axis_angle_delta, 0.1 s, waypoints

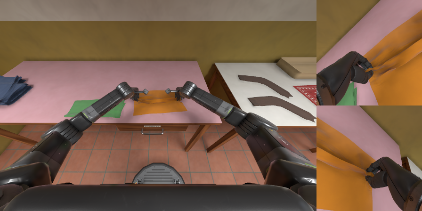R 569 -139 835, 0 0 -100, 100 0 0, 0, tips 16 45 122, 24 55 125, 4 54 124, -13 50 122, -28 53 109. L 566 152 835, 1 -1 -100, -100 0 -1, 0, tips 16 -42 122, 21 -56 125, 4 -54 124, -12 -50 122, -28 -51 110. Base. Head 0 52. Camera 74 0 1411, 61 0 -80, 0 -100 0

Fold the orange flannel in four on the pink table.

right position: 0.0 -0.1 -0.4; rotation: -0.85 0.15 0.50 0.8; thumb: 0.3 2.8 -1.6; index: -0.4 -1.9 -0.9; middle: 0.1 -0.7 -0.4; little: 0.0 0.0 0.0
left position: -0.2 0.1 -0.6; rotation: 0.32 0.93 -0.21 1.5; gripper: 0.1; thumb: 0.4 -2.9 -1.5; index: -0.2 2.2 -0.9; middle: 0.0 0.8 -0.4; ring: 0.0 0.0 0.0; little: 0.0 0.0 0.0
base: 0.0 0.0 0.0
head: 0.1 -0.1
